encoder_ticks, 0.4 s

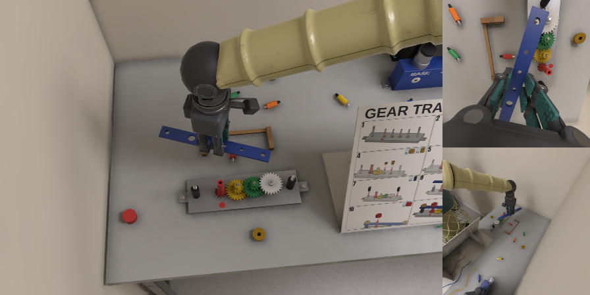R joints 115 6 55 86 -60 -63 10, 767 129 121, 1 -1 -100, -82 58 -1, 26. Torso joints 604. Camera 392 237 829, 44 -14 -89, -34 -94 -2
3358,2120,2673,3031,1362,1329,2165,26,604

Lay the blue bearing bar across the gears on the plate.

3378,2174,2687,3167,1309,1348,2040,16,604
